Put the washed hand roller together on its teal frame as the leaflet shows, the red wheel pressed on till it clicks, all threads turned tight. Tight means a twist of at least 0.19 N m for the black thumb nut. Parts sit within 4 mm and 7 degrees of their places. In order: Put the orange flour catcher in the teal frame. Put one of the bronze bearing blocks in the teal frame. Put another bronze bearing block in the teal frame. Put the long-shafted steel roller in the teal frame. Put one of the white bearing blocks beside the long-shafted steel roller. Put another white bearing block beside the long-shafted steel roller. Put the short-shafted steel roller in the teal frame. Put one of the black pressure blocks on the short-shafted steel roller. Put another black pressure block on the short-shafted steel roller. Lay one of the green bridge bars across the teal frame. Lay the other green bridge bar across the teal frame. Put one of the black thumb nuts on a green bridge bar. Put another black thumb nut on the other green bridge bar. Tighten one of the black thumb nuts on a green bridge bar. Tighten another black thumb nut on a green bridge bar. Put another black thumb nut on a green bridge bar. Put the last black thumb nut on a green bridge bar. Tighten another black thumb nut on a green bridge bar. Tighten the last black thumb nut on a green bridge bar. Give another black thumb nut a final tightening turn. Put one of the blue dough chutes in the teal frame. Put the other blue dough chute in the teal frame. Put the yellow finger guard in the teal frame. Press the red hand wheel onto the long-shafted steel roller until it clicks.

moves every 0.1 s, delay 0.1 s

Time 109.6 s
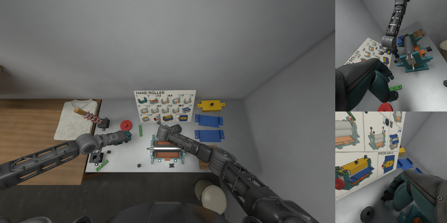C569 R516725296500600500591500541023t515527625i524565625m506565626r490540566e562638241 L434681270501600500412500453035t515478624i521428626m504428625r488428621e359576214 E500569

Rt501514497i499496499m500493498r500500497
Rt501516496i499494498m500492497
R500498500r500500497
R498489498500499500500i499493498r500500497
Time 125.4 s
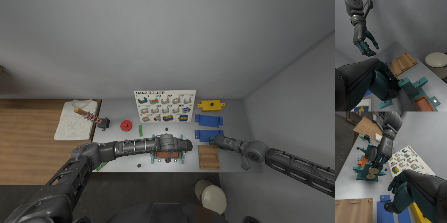C569 R574678263499600499416500554033t515523624i524570625m506571625r490541566e644570207 L527691259502600498400502498023t514474624i524437626m507436625r490457556e414630247 E500569

Lt500503500i500496500
Lt500500499i500497500
Lm500498500
Lt500499500
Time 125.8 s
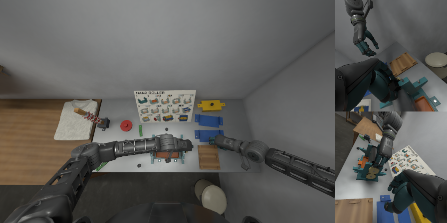C569 R574678263499600499416500554033t515523624i524570625m506571625r490541566e644570207 L527691259502600498400502498030t514476623i524431625m506431625r490458556e414630247 E500569

Lm501498500
L500499500m501499500
hold
L499496502i500498500m499500500r500501502
L495488504t501500500r500501505
L484480510t501501500r500502506
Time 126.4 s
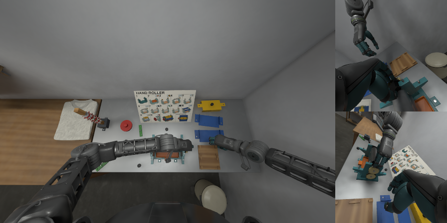C569 R574678263499600499416500554033t515523624i524570625m506571625r490541566e644570207 L527690259502600498400502498031t514476624i524430625m507430625r490458557e414630247 E500569

L466479519500499500500r500501506
L451483527500498501500r500500505
L442489530500497501500
L439496530500496500500
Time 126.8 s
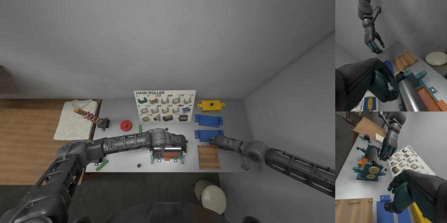C569 R574678263499600499416500554033t515523624i524570625m506571625r490541566e644570207 L512682268501600499400501496033t515477624i524429625m506430625r490460565e398621248 E500569

L437504530500496500500
L437511529500497501500
L438517528500497501500
L439522525500496500500
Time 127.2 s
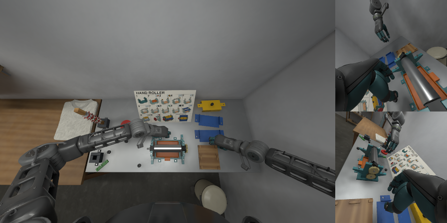C569 R574678263499600499416500554033t515523624i524570625m506571625r490541566e644570207 L489683279501600499400501491033t515477624i524429625m506430625r490460566e385612244 E500569

L441528524500496500500
L443532523500496501500
L446537522500496501500
L450541518500497501500e500504495
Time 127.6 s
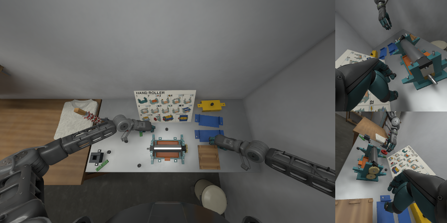C569 R574678263499600499416500554033t515523624i524570625m506571625r490541566e644570207 L461696290501600499401501484033t515477624i524429625m506430625r490460566e377606237 E500569

L460544514501498500500e506511498
L473540510501499500500
L487529504
L496517501
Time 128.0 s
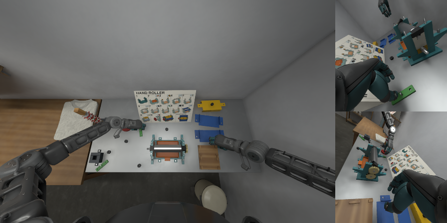C569 R574678263499600499416500554033t515523624i524570625m506571625r490541566e644570207 L447711295501600499402501482033t515477624i524429625m506430625r490460566e379610236 E500569

L499507500
hold
hold
hold
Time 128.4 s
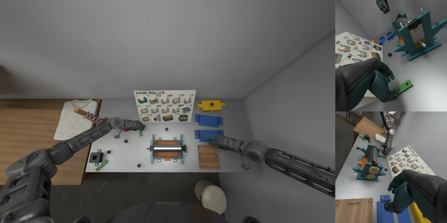C569 R574678263499600499416500554033t515523624i524570625m506571625r490541566e644570207 L445715295501600500402501482033t515477624i524429625m506430625r490460566e381612236 E500569

L501514500
L501527500
L502529498
L501521500
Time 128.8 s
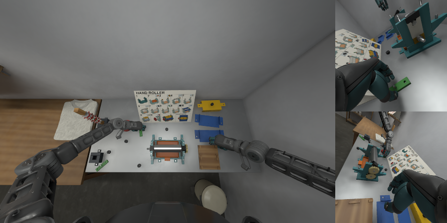C569 R574678263499600499416500554033t515523624i524570625m506571625r490541566e644570207 L446722295501600499402501482033t515477624i524429625m506430625r490460566e384616237 E500569

L499512500
hold
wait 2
Lt499496500i500505500m500504500
hold
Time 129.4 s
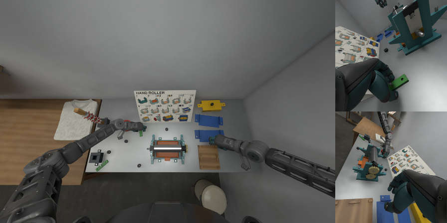C569 R574678263499600499416500554033t515523624i524570625m506571625r490541566e644570207 L446726295501600499402500482033t516477624i524429625m506430625r490460566e387619237 E500569

Li500505500m500504500
Lt499496500i500506500m500504500
Lt499496500i500506500m500504500
Lt499496500i500506500m500504500
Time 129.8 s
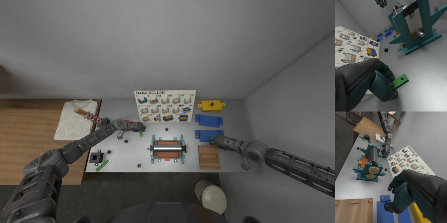C569 R574678263499600499416500554033t515523624i524570625m506571625r490541566e644570207 L446726295501600500402501482024t515474624i524434626m506435625r490460566e387619237 E500569

Lt500496500i500507499m500505500
Lt500495500i500507499m500499500
Lt500499500i499502500m500501500
Lt500494499i499503499m500503499r500500499
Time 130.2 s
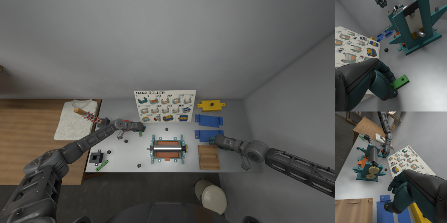C569 R574678263499600499416500554033t515523624i524570625m506571625r490541566e644570207 L446726295501600500402500482019t515473625i525439626m506437625r490460566e387619237 E500569

Lt501488497i498506498m500506498r500500497
Lt502485495i498507497m500506497
L500496499t501485496r500500497
L501483499t501485496i499509498m499507498r500500497
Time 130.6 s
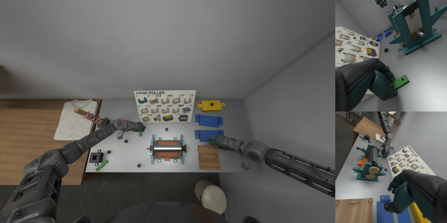C569 R574678263499600499416500554033t515523624i524570625m506571625r490541566e644570207 L445726295500600500402500482017t515472624i524439626m507439625r490460563e387619237 E500569

L506465500e481478502
L514450500r500500497
L527447497500501500500
L541451493500503500500r500499497
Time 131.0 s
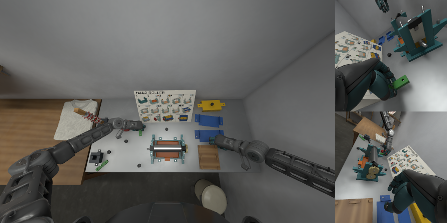C569 R574678263499600499416500554033t515523624i524570625m506571625r490541566e644570207 L450711295500600500402500482017t515472624i524440626m506439626r490460559e379609238 E500569

L551459489499504500500
L556465488499504500500
L559471485500504500500t502484496i498508497r500499499
L561476483500505499500
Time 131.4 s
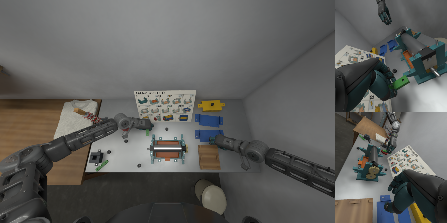C569 R574678263499600499416500554033t515523624i524570625m506571625r490541566e644570207 L468696291500600499401500487017t515472624i524440626m506439626r490459557e380608242 E500569

L561480480500505499500e525513519
L561483478500504500500e529515519
L560485475500504500500e533517516
L559488471499504499500e536519513
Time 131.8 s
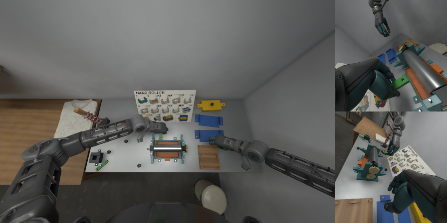C569 R574678263499600499416500554033t515523624i524570625m506571625r490541566e644570207 L496686282500600500400500494017t515471624i524440626m506439626r490458557e394615251 E500569

L557490466499504499500
L554491462500503500500
L546492461500502500500
L534496464
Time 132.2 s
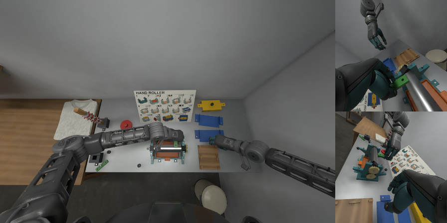C569 R574678263499600499416500554033t515523624i524570625m506571625r490541566e644570207 L517683270500600499400500499017t515471624i524440626m506439626r490458557e406621253 E500569

L520501475
L509508488
L502510497
hold
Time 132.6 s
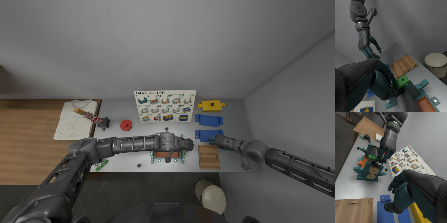C569 R574678263499600499416500554033t515523624i524570625m506571625r490541566e644570207 L527683259500600499400500499017t515471624i524440626m506439626r490458557e414627252 E500569

L499501500
hold
hold
hold
